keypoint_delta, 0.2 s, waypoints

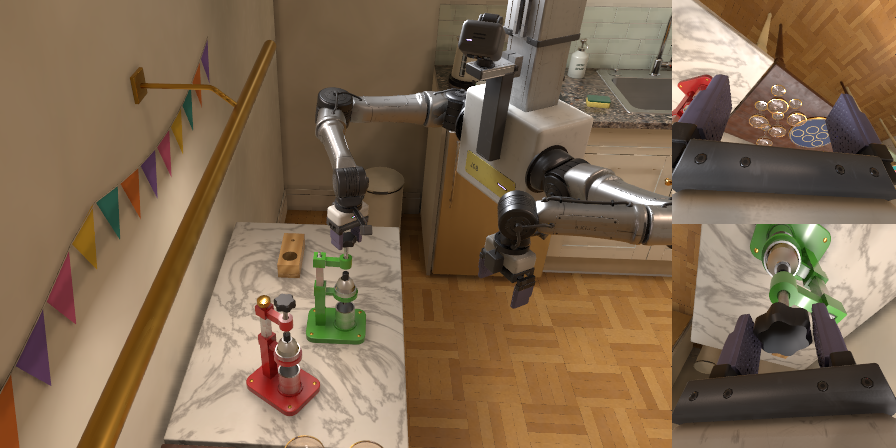R 27 955 1294, -3 100 0, -81 -3 -58, 51. L 342 830 965, 0 100 0, 44 0 -90, 94. Base. Camera 2057, 0 57 82, 100 0 0

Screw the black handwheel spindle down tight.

R500500500507501468493501533 L500500500 B500500500
